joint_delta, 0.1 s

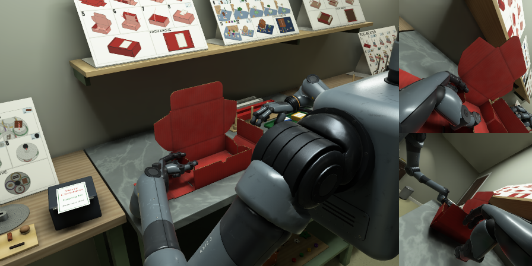R joints 20 27 10 92 98 -89 -63, 565 -198 81, 12 60 -79, 16 77 62, 52, tips 17 15 124, 27 83 125, 6 85 125, -13 40 67. L joints 5 37 -12 102 109 -36 19, 573 120 60, 1 -100 -7, -100 -1 3, 34, tips 26 -12 124, 27 -82 125, 6 -44 73, -13 -40 65. Torso joints 636. Base. Camera -172 525 555, 77 -47 -42, -54 -84 -5

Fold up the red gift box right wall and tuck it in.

R510485475488494500485486t500502500i499489500m500488500r500500500 L500493498485501493486502t491502500i499500500m500500500r500500500 B500500500
